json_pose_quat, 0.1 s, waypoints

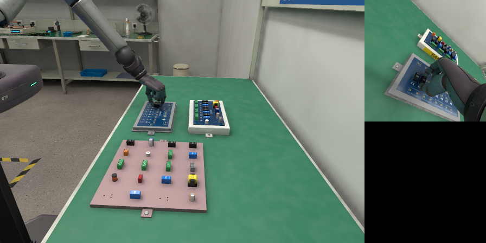R 489 367 24, 1 1 -100, 100 -2 1, 9, tips 15 31 124, 15 64 124, 7 45 63, -10 43 56, -22 42 51. Base. Camera 646 -589 422, -4 89 -45, 100 6 2
{"arm": {"position": [0.489, 0.367, 0.024], "rotation": [0.001, 0.713, 0.701, 0.005], "gripper": 0.009, "thumb": [0.015, 0.031, 0.124], "index": [0.015, 0.064, 0.124], "middle": [0.007, 0.045, 0.063], "ring": [-0.010, 0.043, 0.056], "little": [-0.022, 0.042, 0.051]}, "base": [0.000, 0.000, 0.000]}

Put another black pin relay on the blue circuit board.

{"arm": {"position": [0.488, 0.367, 0.016], "rotation": [0.001, 0.713, 0.701, 0.003], "gripper": 0.000, "thumb": [0.018, 0.054, 0.116], "index": [0.018, 0.043, 0.116], "middle": [0.007, 0.045, 0.062], "ring": [-0.010, 0.044, 0.056], "little": [-0.021, 0.041, 0.051]}}
